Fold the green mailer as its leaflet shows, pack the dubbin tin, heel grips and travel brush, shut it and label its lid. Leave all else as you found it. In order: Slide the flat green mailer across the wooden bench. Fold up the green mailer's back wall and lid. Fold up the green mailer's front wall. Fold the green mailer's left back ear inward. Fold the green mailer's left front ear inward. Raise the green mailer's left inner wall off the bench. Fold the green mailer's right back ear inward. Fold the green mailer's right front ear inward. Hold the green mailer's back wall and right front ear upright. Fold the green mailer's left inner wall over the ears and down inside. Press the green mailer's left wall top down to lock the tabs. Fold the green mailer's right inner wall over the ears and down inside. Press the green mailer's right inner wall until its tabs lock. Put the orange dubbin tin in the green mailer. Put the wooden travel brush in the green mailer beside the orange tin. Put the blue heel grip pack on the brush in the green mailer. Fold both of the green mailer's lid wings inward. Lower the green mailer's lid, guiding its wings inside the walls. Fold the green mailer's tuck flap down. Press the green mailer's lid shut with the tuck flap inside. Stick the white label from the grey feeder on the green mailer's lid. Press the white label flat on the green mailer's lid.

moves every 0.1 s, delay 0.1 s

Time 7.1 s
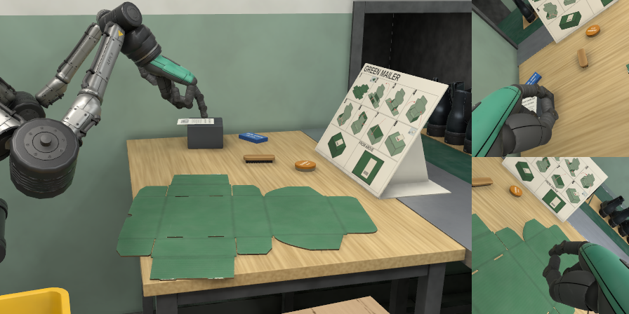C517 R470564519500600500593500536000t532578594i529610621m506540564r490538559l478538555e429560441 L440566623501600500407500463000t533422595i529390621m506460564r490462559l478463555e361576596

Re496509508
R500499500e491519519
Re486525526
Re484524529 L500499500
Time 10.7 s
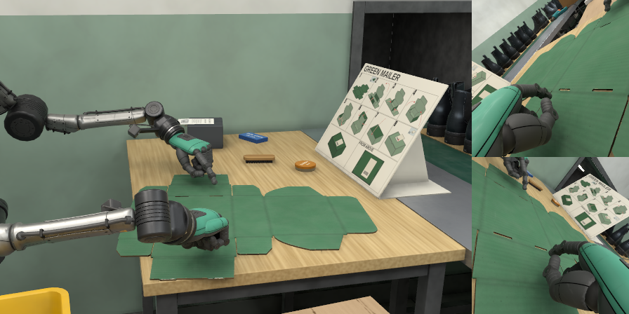C517 R485618468515594531543466583000t532578594i529610621m506540564r490538559l478538555e388584428 L477617571527594480425534557000t533422595i529390621m506460564r490462559l478463555e365578589

R500512500 L500512499
hold
R500506501i499496502 Li500503501
Ri499495502 Li500504502
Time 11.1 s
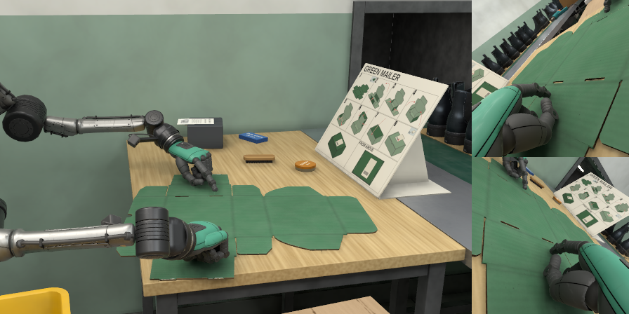C517 R485622468516593532543464583000t532579593i529613620m506540564r490538559l478538555e388584430 L477621571529593479426536557000t533422595i529387620m506460564r490462559l478463555e365578588

R499505502t501498502i499494502 L499506500i500505502
R496504506i499493503 L494505504
R492504510 L488504508i500506502
R488504513i500493503 L482504512
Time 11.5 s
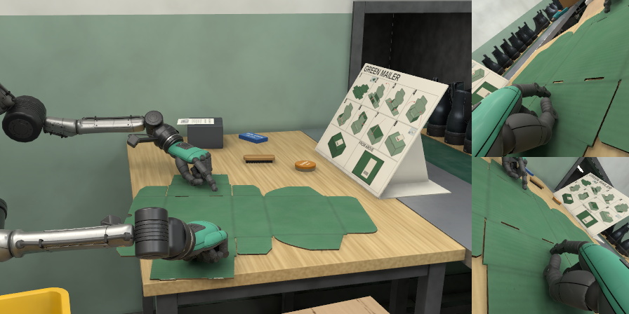C517 R484622469516593532543464583000t533579594i527612620m506540564r490538559l478538555e386585430 L476621572529593479426536556000t533421594i528386619m506460564r490462559l478463555e363579589

R485504516498499501500t500498502i502493503 L478504514
R484504517i502492503 L476504516i501508503
R484504517 L475504516t499502501i501509504
R484505517i503493502 L474504516
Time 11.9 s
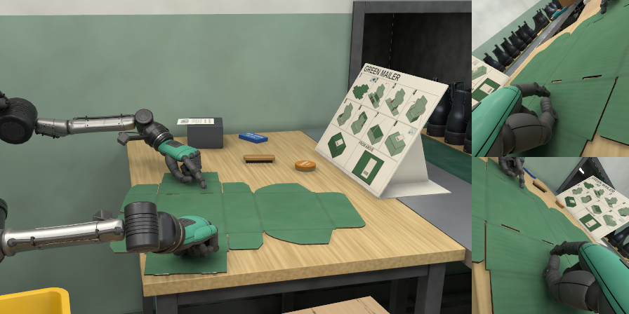C517 R480622474517593532543464583000t533578595i527612621m506540564r490538559l478538555e382586431 L468621577529593479425536556000t533421594i529386619m506460564r490462559l478463555e356581592

R484505518i503493502 L474504516i501511504
R483505519i503492502 L473505516
R483505519 L473505517500500502500i500511504
R484505518 L473505516t500501501i500512504
